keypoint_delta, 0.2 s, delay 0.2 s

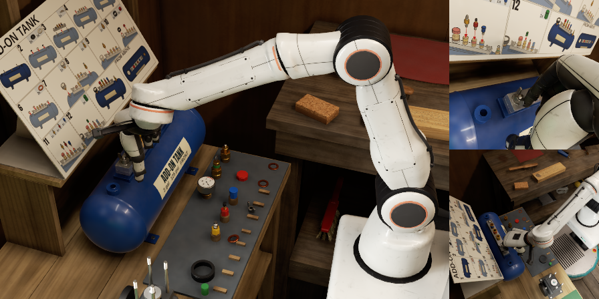R -204 1021 1210, 0 100 1, -37 0 93, 33, tips 21 30 177, 20 107 179, 9 62 105, -14 57 94, -30 55 85. Base. Camera 1263, 0 63 78, 100 -1 0

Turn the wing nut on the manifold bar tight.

R495501494495499513506499484t500500500i505478497m500500499r500500500l500500500 B500500500
